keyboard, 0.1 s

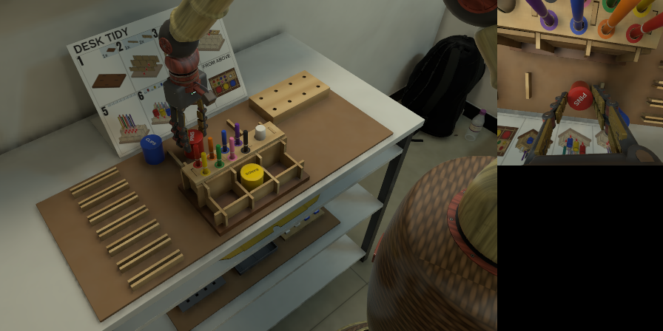R -148 752 793, 0 100 1, -67 0 -74, 52. Base. Camera 1604, -1 74 68, 100 1 0

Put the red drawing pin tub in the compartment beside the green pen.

> d1 r9 s1 x9
